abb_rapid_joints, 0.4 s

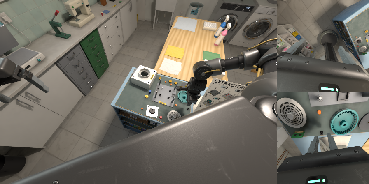R joints 84 68 -124 123 -67 -24 -95, 290 -465 103, -10 -15 -98, 85 -52 -1, 30. L joints -47 137 72 128 -81 32 172, 410 280 453, 0 0 -100, 0 -100 0, 110. Torso joints 942. Base. Head -20 58. Camera 114 -24 743, 50 -18 -85, -34 -94 0
T_ROB_R: MoveAbsJ [83.6,68.0,-124.4,123.1,-66.7,-23.9,-95.4], vmax, fine, tool0;
T_ROB_R: g_MoveTo 30.5;
T_ROB_L: MoveAbsJ [-47.4,137.1,72.4,127.7,-81.0,31.7,172.5], vmax, fine, tool0;
T_ROB_L: g_MoveTo 110.0;
Set_torso [941.9];
Set_base [0.0,0.0,0.0];
Set_head [-19.9,58.0];

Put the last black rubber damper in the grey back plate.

T_ROB_R: MoveAbsJ [74.3,68.7,-125.0,117.4,-58.7,-29.0,-102.5], vmax, fine, tool0;
T_ROB_L: MoveAbsJ [-47.4,137.1,72.4,127.7,-81.1,31.7,172.4], vmax, fine, tool0;
Set_head [-19.8,58.0];
